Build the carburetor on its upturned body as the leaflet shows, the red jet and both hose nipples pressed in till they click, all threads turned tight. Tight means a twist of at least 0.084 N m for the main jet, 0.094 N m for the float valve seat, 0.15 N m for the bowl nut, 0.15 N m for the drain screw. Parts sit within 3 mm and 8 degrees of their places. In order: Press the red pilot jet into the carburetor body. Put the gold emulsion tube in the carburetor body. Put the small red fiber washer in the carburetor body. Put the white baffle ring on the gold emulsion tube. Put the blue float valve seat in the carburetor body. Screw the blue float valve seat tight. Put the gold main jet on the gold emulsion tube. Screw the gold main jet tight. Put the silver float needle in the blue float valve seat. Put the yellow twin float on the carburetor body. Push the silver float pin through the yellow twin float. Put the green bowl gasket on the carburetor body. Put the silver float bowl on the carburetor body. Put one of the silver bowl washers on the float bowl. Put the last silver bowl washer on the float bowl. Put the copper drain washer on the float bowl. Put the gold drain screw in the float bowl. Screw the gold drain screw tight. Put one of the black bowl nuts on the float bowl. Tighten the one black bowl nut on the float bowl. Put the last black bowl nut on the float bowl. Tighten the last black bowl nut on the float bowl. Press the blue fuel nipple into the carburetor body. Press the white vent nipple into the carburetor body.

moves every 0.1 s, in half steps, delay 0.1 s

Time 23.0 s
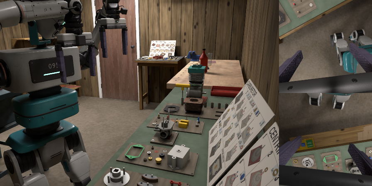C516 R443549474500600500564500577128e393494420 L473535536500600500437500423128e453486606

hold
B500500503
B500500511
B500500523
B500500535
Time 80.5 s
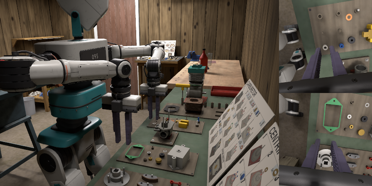C516 R487601436500600501593500464030e429526389 L519613519500600500593500464024e529534593

hold
L500502500
L500520500
L500536500
L500538500
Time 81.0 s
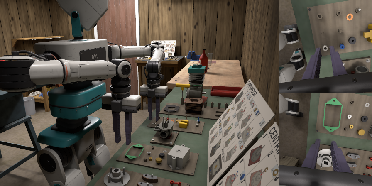C516 R487601436500600500593500464030e429526389 L519617519500600500593500464024e529536592

L500530500
L500516500
hold
hold
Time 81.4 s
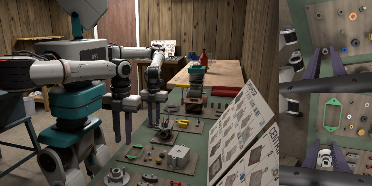C516 R487601436500600500593500464030e429526389 L519621519500600500593500464024e529539592

L500500500500500500486
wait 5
L500500500500500500494
hold
hold
L500490500
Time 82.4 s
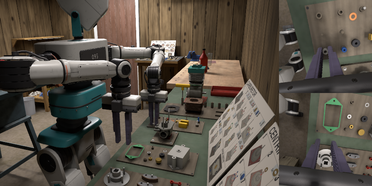C516 R487601436500600500593500464030e429526389 L519621519500600500593500464015e529539592

L500478500
L500456500
L499434499
L500412497
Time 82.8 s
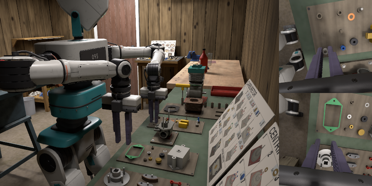C516 R487601436500600500593500464030e429526389 L519614519500600500593500464015e529534593

L503400491
L509400476
L514410456e503448456
L523434431e505458431
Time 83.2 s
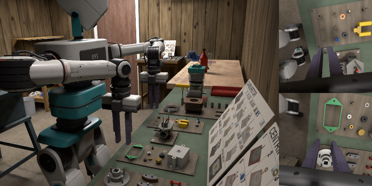C516 R487600436500600500593500464030e429526389 L521593515500600500593500464015e529524588

L531460411
L534482400
L534498400
L529524414
